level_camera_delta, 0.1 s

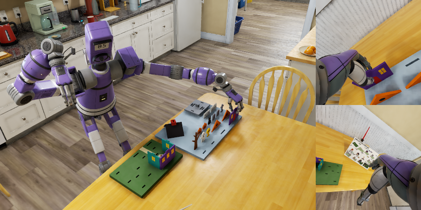R -416 615 1025, 0 100 0, 43 0 -90, 96, tips 15 -12 123, 21 106 124, 4 106 125, -13 107 122. L 435 1017 1427, 7 100 -6, -78 9 62, 22, tips 15 -28 124, 24 -65 125, 6 -65 125, -10 -40 66. Base. Camera 1111, -3 55 83, 100 5 0

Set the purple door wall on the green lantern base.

L500500500500500500493t500495500i500505500m500505500r500499499 B500500500
